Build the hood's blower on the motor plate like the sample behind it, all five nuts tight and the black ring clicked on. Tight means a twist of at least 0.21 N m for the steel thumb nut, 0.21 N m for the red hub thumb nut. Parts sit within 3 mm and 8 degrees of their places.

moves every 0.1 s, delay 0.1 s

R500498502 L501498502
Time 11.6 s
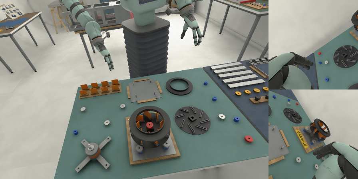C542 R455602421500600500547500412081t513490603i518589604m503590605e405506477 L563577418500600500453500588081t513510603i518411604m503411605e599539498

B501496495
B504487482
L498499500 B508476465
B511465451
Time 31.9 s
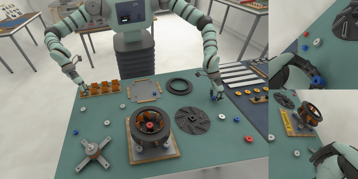C542 R425615382500600500561500421040t513513604i518565605m504566605e371568462 L601652389500600500462500593016t513476605i520448606m505446605e603580479

L451482509500504501500t501486496i499505498
L442486511500504500500t501486496i499506498m500507497
L439490511501504500500t501485496i498507498m499508497e490505492
L439491511501504500500t501484495i498508498m499509497e486506488
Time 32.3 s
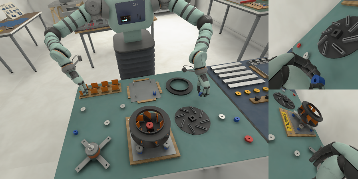C542 R425615382500600500561500421040t513513604i518565605m504566605e371568462 L579645392500600500467500594014t513474604i520449605m506446605e604580480

L439492511500504500500t501483495e483509487
L439492511500504501500m500509496e479511486
L439492511500504501500i499508497e475511484
L439492511500504500500
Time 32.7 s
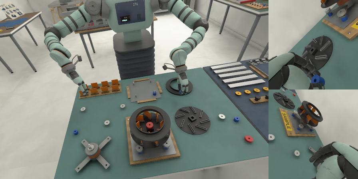C542 R424615382500600500561500421040t513513604i518565605m504566605e371568462 L552642396500600500472500596013t513474605i520449606m505447605e597583475

L439493511500505500500
L439492511500505500500
L440492511501504500500e462508483
L439492511500504501500e459505483
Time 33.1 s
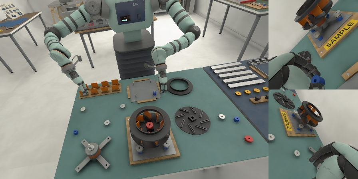C542 R424615382500600500561500421040t513513604i518565605m504566605e371568462 L525639400500600500479500598013t513474605i520449605m505447605e584589467

L439494511500504501500e457505485
L440496511500504500500e454505488
L445500511500504500500e455504492
L460505508500503501500
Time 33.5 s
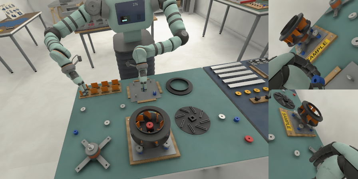C542 R424615382501600500561500421040t513513604i518565605m504566605e371568462 L498638403500600500485500599013t513474605i520449605m505447605e565591460

L476510505500502501500
L490508503
L499503502499500500500
hold
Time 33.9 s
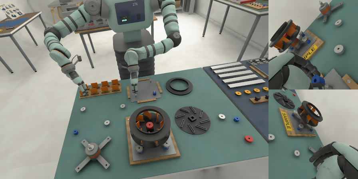C542 R424615382501600500561500421040t513513604i518565605m504566605e371568462 L488642405500600500487500599013t513474605i520449605m505447605e554592460

hold
hold
hold
hold
hold
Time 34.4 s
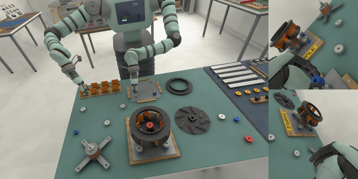C542 R424615382501600500561500421040t513513604i518565605m504566605e371568462 L488642405500600500487500599013t513474605i520449605m505447605e554593460

L502498501
hold
hold
hold
L501505501
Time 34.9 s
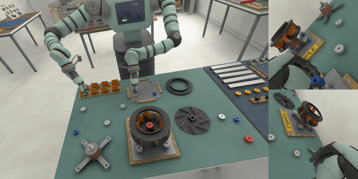C542 R424615382501600500561500421040t513513604i518565605m504566605e371568462 L489642405500600500487500599013t513474605i520449605m505447605e554593460

L500511501
L500511501
L501508501
L501504501
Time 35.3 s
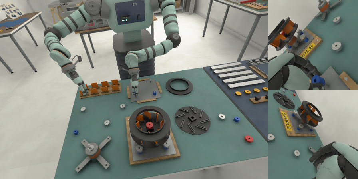C542 R424615382501600500561500421040t513513604i518565605m504566605e371568462 L489646405500600500487500599013t513474605i520449605m505447605e553594461

hold
hold
hold
L501505501
L501512501
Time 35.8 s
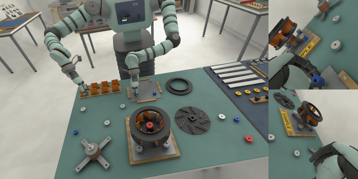C542 R424615382501600500561500421040t513513604i518565605m504566605e371568462 L489647405500600500487500599013t513474605i520449605m505447605e553594461

L501514501
L501512501
L501506501
hold
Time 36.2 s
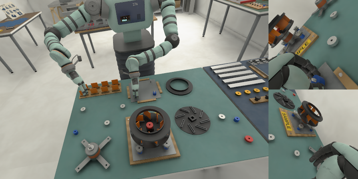C542 R424615382501600500561500421040t513513604i518565605m504566605e371568462 L489653405500600500487500599013t513474605i520449605m505447605e552596462

hold
Ri500501500
Rt500495501i501507501m500504501
Rt500486501i501516501m501512501
Rt500480499i502521499m501519500
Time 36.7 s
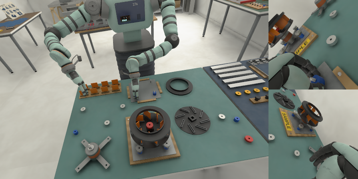C542 R424615382501600500561500421045t513510605i518569606m503568606e371568462 L489654405500600500487500599013t513474605i520449605m505447605e552596462

Rt500482498m502520499
Rt500488498i501509498
hold
hold
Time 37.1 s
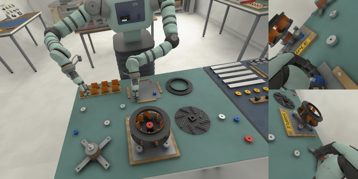C542 R424615382501600500561500421081t512491604i520588605m505588605e371568462 L489654405500600500487500599013t513474605i520449605m505447605e552596462

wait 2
Lt500491497i499503499m500504499
Lt499500500i500501500m500501500
Lt500501500i500499500m500499500
Lt500501500i500498500m500498500
L501498501t500502500i500498500m500498500
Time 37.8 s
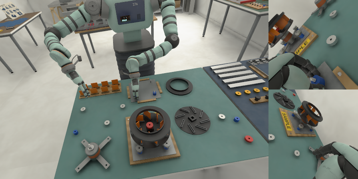C542 R424615382501600500561500421081t512490603i520589604m506589605e371568462 L489654405500600500487500599016t513476605i520448605m505446605e552596462

L501496501t500502500i500497500m500497500
L501488501t500509499i500491500m500492500e503494496
L505479501500501500500t500510499i500488500m500489500
L519473500500503500500m500492500
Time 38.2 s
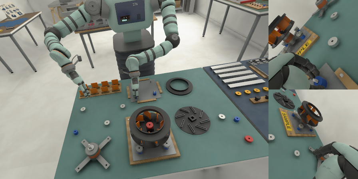C542 R424615382501600500561500421081t512490603i520589604m506589605e371568462 L489650405500600500487500599027t513481605i520442605m505441605e552595461

L535471500500505500500
L547473499500507500500
L554475498500508500500e554481504
L556477499500508500500e555477507
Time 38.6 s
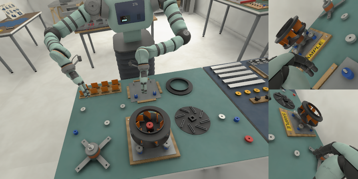C542 R424615382501600500561500421081t512490603i520589604m506589605e371568462 L505639404500600500496500600040t513487604i520435605m505435605e568591462

L556478499501508500500e552476512
L557479498501509500500e549475517
L557479498500509500500e545473520
L557480499500508500500e541472522
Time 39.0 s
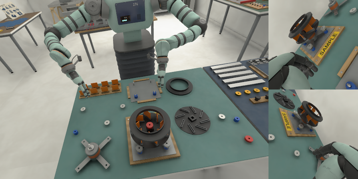C542 R424615382501600500561500421081t512490603i520589604m506589605e371568462 L529630404500600500509500600040t513487604i520435605m505435605e592581468

L557480499501508500500
L557480498501509500500
L557479498500509500500
L557480498500508500500
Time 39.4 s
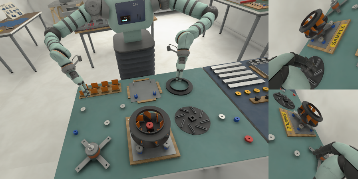C542 R425615382501600500561500421081t512490603i520589604m506589605e371568462 L554622404500600500522500598040t513487604i520434605m505435605e608568479

L556480498500508500500
L555483499500508500500
L552488499500508500500
L539497499500506499500
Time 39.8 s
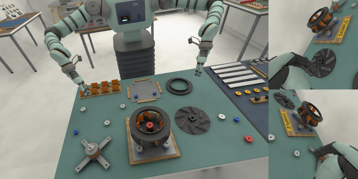C542 R425615382501600500561500421081t512490603i520589604m506589605e371568462 L579614403499600500533500594040t513487604i520434605m505435605e617557490

L524504500500504499500
L511504501
hold
L499499501
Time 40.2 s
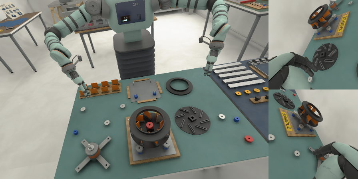C542 R425615382500600500561500421081t512490603i520589604m506589605e371568462 L588615403499600500538500592040t513487604i520434605m505435605e618556493

hold
hold
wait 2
L499499501
hold
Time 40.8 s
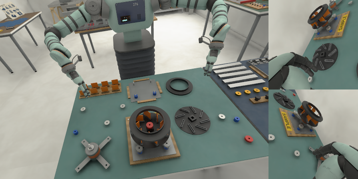C542 R425615382500600500561500421081t512490603i520589604m506589605e371568462 L588616403500600500538500592040t513487604i520434605m505435605e618556493

L499498501
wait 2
R500498501
R500497501 L500498501
Re499503498 Le501503499
